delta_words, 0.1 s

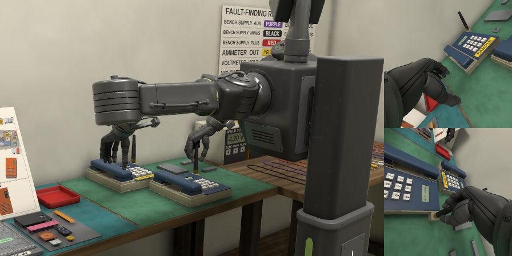R 38 445 1619, -1 100 0, -99 -1 -14, 15, tips 12 25 105, 20 53 106, 5 53 105, -9 35 49, -18 34 45. L -191 409 1399, 0 100 0, 56 0 -83, 60, tips 12 -3 105, 17 -75 105, 4 -76 106, -11 -76 102, -22 -76 91. Base. Camera 526, 1 21 98, 100 -5 0

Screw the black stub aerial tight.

R left 1 up 1 tipnear 1 ccw 10 open 1t501500500i500500500m500500500r500499504l501498503 L right 0 open 1t500500500i500500500m500500500r500500500l500499500 B500500500
